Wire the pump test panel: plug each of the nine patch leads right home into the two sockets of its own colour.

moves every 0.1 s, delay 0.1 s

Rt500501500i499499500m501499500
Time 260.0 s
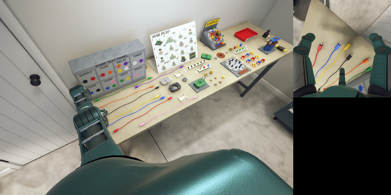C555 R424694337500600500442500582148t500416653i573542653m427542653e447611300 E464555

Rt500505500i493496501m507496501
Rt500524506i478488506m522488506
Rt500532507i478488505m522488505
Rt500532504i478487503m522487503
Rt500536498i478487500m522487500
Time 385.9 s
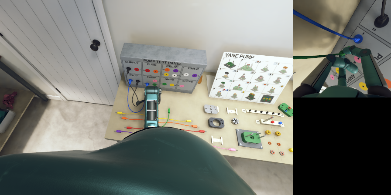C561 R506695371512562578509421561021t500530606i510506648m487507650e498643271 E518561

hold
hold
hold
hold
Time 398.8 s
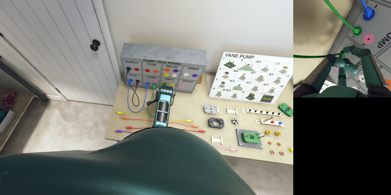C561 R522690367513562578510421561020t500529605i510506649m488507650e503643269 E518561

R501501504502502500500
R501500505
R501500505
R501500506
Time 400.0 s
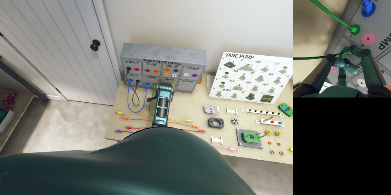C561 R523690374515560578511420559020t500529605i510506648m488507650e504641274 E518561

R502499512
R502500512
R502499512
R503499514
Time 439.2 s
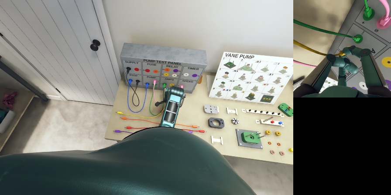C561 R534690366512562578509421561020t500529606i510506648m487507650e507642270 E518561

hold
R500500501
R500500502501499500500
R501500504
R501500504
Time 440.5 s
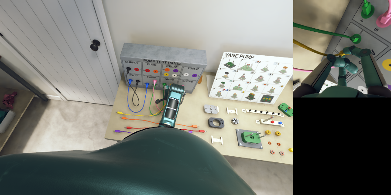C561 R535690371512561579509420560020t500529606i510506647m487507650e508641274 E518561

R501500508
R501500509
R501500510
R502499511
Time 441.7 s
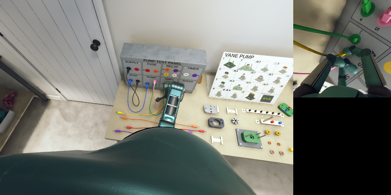C561 R535690374512561578509421561020t500529604i509505647m487508649e509640277 E518561

R500502504
hold
hold
R500502502
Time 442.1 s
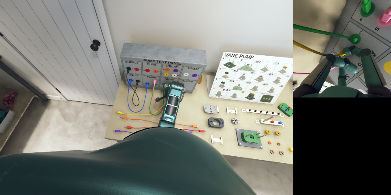C561 R535690374512561578509421560020t500529606i510505647m487508649e509640278 E518561

R500502498
R500502497
hold
hold
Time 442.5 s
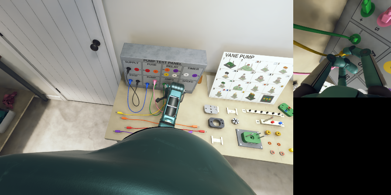C561 R535690373512561579509421560020t500529605i510506647m487508649e508640276 E518561

Ri505503498m495503499
Ri509505498m491505498
Rt500501501
Ri510506500m490506500
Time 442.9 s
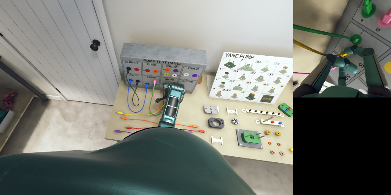C561 R535691373512561578509421561028t500529605i515508645m482510648e508640276 E518561

Ri507504504m497502503
Ri501501504m501499503
Ri497498503m504498503
Ri498499503m503498502
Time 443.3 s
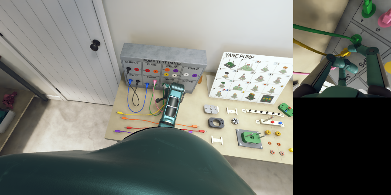C561 R535691372512561578509421561038t500530606i522512649m477513650e508640276 E518561

Ri500500503
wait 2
Rm500500501
hold
R499498497
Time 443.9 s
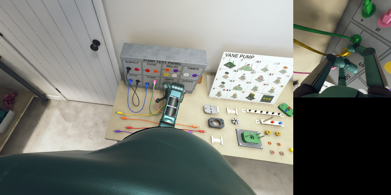C561 R535691373512561578509421560035t500530606i521512652m479512652e508640276 E518561

R498495493
R494490487499497500500
R490487481499495500500
R483484475499491500500
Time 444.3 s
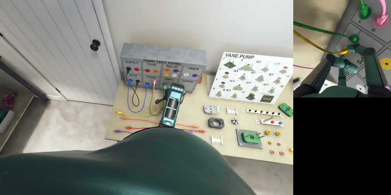C561 R533688369510562578508421561035t500530606i521512652m479512653e508641273 E518561

R477483471500487500500
R470485471500483500500
R465491472499481500500
R461497474499480500500
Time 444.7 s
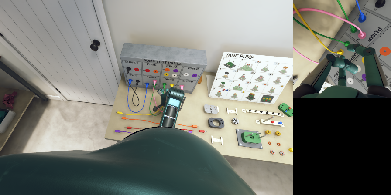C561 R522682357495562578496422562035t500530606i521512652m479512653e504645263 E518561

R459502475500481500500
R458506476500481500500
R457508477499480500500
R456509479499480500500
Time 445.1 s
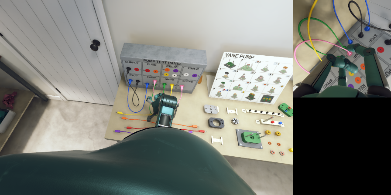C561 R505683347474563573478422559035t500530606i521512652m479512653e500646254 E518561

R454511480499480500500
R454513483499480500500
R455515485499481500500
R455515490500481500500
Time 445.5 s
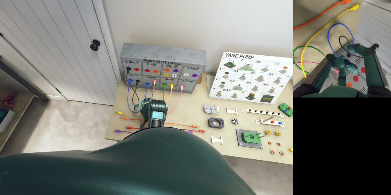C561 R485688339455564562462423552035t500530606i521512652m479512653e498647248 E518561

R455516494500480500500
R457516499500481500500
R460516502499482500500
R466516503499485500500
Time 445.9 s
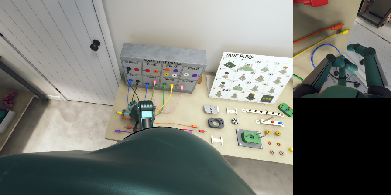C561 R466694337440565548449424540035t500530606i521512652m479512653e497647250 E518561

R474515502500488500500
R484512501500493500500
R492509500500496500500
R497506500
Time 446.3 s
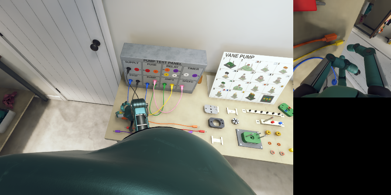C561 R456700337434565538444424532035t500530606i521512652m479512653e496646256 E518561

R500504500
hold
hold
R500500500
hold
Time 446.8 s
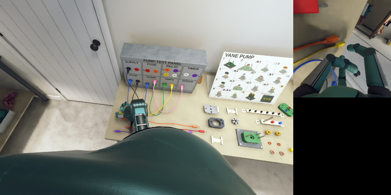C561 R456702338434565537443424532035t500530606i521512652m479512653e495646257 E518561

hold
R500502500
R500505500
R500509500500500501500
R500511500
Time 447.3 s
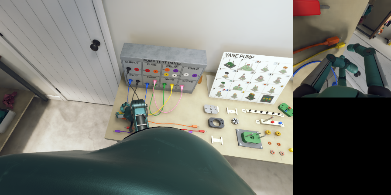C561 R456703338433565537443424532035t500530606i521512652m479512653e495646257 E518561

R500512500
R500511500
R500508500
R500505500
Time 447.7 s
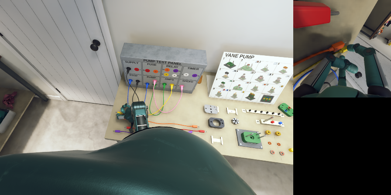C561 R456708338433564537444423532035t500530606i521512652m479512653e495646257 E518561

R500503500
hold
hold
hold
Ri489494499m512493498
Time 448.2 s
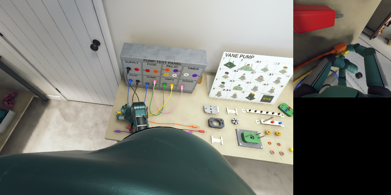C561 R456709338433564537444423532035t500530606i521512652m479512653e495646258 E518561

Ri482490491m518489490
Ri482490490m518489490
Ri483490488m518490488
Ri483490488m517490488
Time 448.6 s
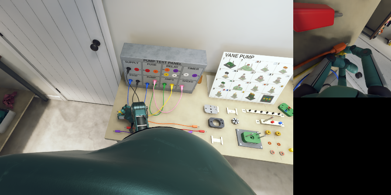C561 R456708338433564537444423531021t500530606i512507649m488507649e495646258 E518561

hold
hold
Rt500499499
Rt500499498
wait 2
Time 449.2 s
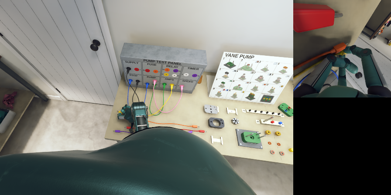C561 R456708338433564537444423531020t500529605i512507649m489506649e495646258 E518561

hold
R501497499
R502493498500501500500
R509488497501504500500
R517486494500506500500
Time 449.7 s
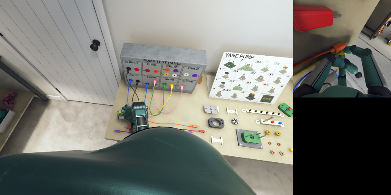C561 R456707337433564538444423532020t500529604i512507649m489506648e495646257 E518561

R528485489500510500500
R537486486500513500500
R544487484501516501500
R547487485501517501500
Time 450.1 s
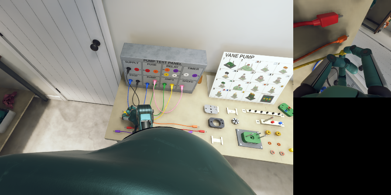C561 R467701333439564546449423539020t500529604i512507649m489506648e497647248 E518561

R547487490501518501500
R546485498501518500500
R546483507501518500500
R545481513501518501500
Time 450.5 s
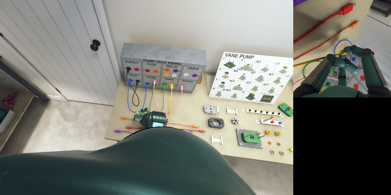C561 R487696329452563561461422549020t500529604i512507649m489506648e496647238 E518561

R544480519501518501500
R542480521501518501500
R540479524501518500500
R539478526501518500500
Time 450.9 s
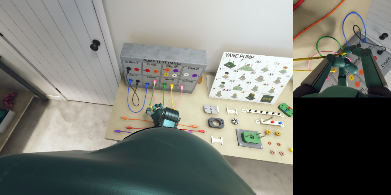C561 R506688336468561572476421556020t500529605i512507649m489506648e497647243 E518561

R537478528501518499500
R533478530500519499500
R523477532499519500500
R512475533499518500500
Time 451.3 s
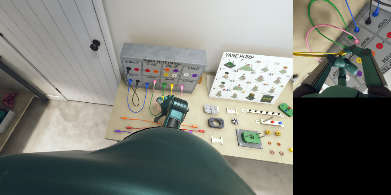C561 R522678347488561579490420560020t500529604i512507649m489506648e502646254 E518561

R500476532499516500500
R493478529499514500500
R491483525499511500500
R493488520499507500500
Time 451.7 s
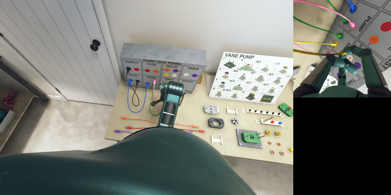C561 R524669360506562578505421562020t500529604i512507649m489506648e504643267 E518561

R496493514500503500500
R499497509
R501500505
R501500503
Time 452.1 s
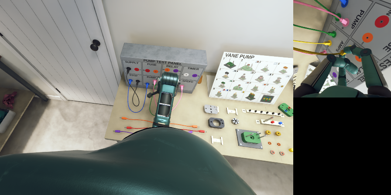C561 R523665367512562577509422562020t500529604i512507649m489506648e504641274 E518561

R500500502
R500500501
hold
hold
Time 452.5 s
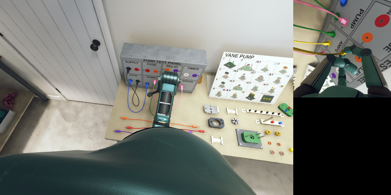C561 R523666368511562577509422562020t500529604i512507649m489506648e504641274 E518561

R500500500500501500500
R500500501500502500500
R500500503500502500500
R500500504
R500501504501501500500
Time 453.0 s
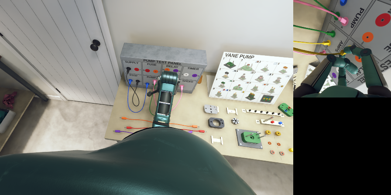C561 R523666368513562577510422561020t500529605i512507649m489506648e504641275 E518561

R500501504
R501500505500501500500
R501499506
R501500506
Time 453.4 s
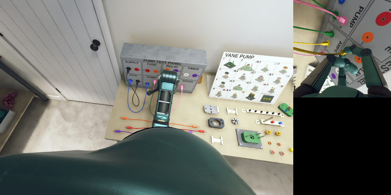C561 R523666370514562577511421561020t500529604i512507649m489506648e504640276 E518561

R500500506
R501500506
R501500507
R502500508
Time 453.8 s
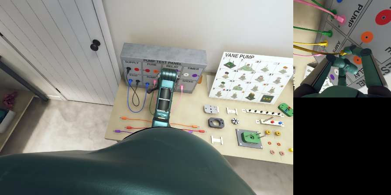C561 R523666372514562577511422561020t500529605i512507649m489506648e505640278 E518561

R502500509
R502500509
R502500511
R502500512
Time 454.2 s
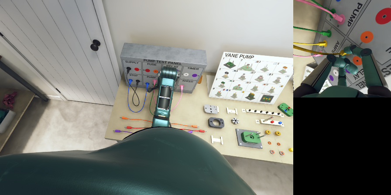C561 R524666374514562577511422561020t500529604i512507648m490506648e505639281 E518561

R502500513t500500501
R502500513
R502500515t500500502
R503500517
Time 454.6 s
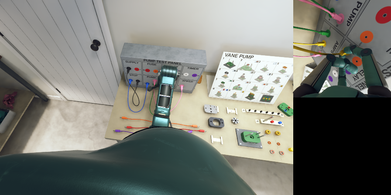C560 R524666376514563577511422562020t500529605i512507648m490506647e505638283 E518561

R501502504500500500500
R501501503
hold
hold
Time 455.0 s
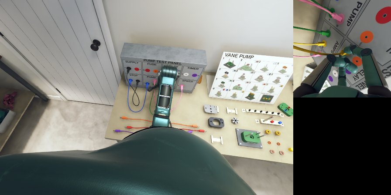C561 R524666375514563577511422562020t500529607i512507648m489506647e505638281 E518561

hold
hold
R500500501501500500500
R500500498
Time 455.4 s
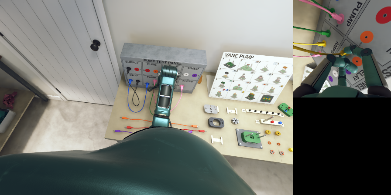C561 R524666375514563577511422562020t500529607i512507648m489506647e505638282 E518561

hold
hold
hold
R500500499
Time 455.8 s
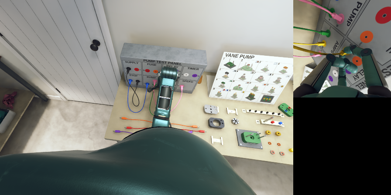C561 R524666374514562577511421561020t500529607i512507648m489506648e505639279 E518561

Rt500500498i509505498m491505498
hold
Rm491505498
Ri509505502m488507501
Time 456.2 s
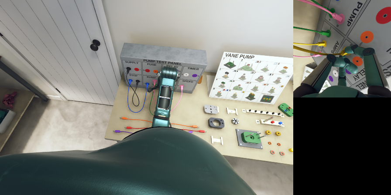C561 R524666374514562577511422561027t500529605i517510646m485509646e505639279 E518561

Ri503502504m495503504
Rt500500501i499499504m501499504
Ri497498503m505497503
Rt500501501i498499502m503498503
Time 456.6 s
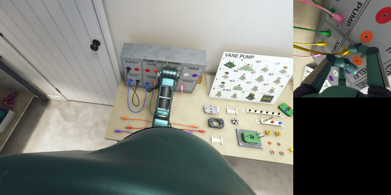C561 R524666374514562577511422561038t500529605i523513650m477513649e505639280 E518561

hold
Rt500500501i499500501
Rm500500501
hold
hold
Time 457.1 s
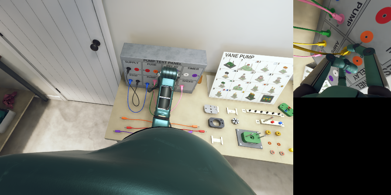C561 R524666374514562577511422561035t500529607i521512652m479512652e505639280 E518561

R500498497
R499495492
R499493483501498500500
R500493475501496500500
R503496464502493500500
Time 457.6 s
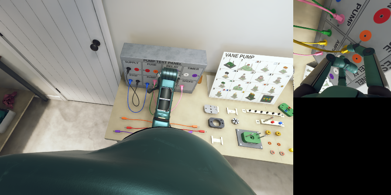C561 R523664371513562578510421561035t500529607i520512652m479512653e505640277 E518561

R507499456502491500500
R512504451503491500500
R518507451502493500500
R524512456
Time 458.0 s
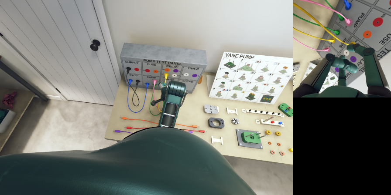C561 R525663354504559580504419559035t500529607i520512652m479512653e504645262 E518561

R529515461500500500500
R530517466499505499500
R527516469499509500500
R522514471498514500500
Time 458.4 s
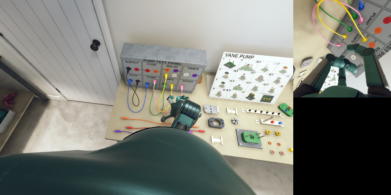C561 R536669337503559581503419559035t500529607i520512652m479512653e501647250 E518561

R516511472498516500500
R512508473497518500500
R510507473498519500500
R509506476498517500500
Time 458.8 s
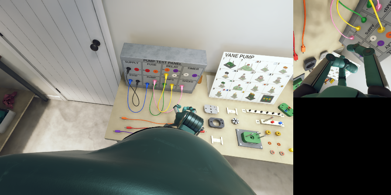C561 R544674325520561577516421559034t500529607i520512652m479512653e496647243 E518561

R507505480498514500500
R505503486499511501500
R503502491499507501500
R502501495499504500500
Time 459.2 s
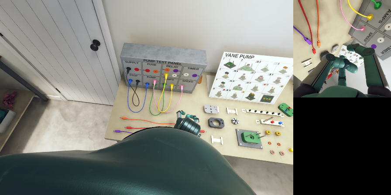C561 R547676316535563570529422556035t500529607i520512652m479512653e492647237 E518561

hold
R500500500500500500500
hold
hold
hold
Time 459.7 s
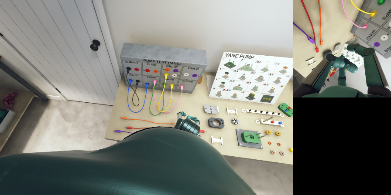C561 R548676315537563568531423555035t500529607i520512652m479512653e492647237 E518561

B499500504
B497500510
B494500518
B492500526
B490500534
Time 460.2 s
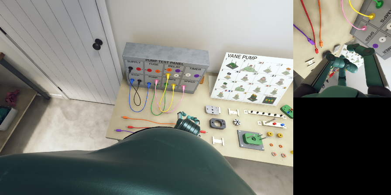C561 R548676314537563568531423556034t500529607i520512652m479512653e492647236 E518561

R499500500 B489500541
B486499547
B484499553
B482499559
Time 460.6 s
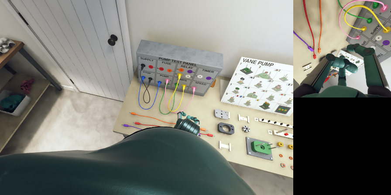C561 R548676315537563568531423555035t500529607i520512652m479512653e492647237 E518561

R499499499 B481499564
B480499570
B479498574
B477498578
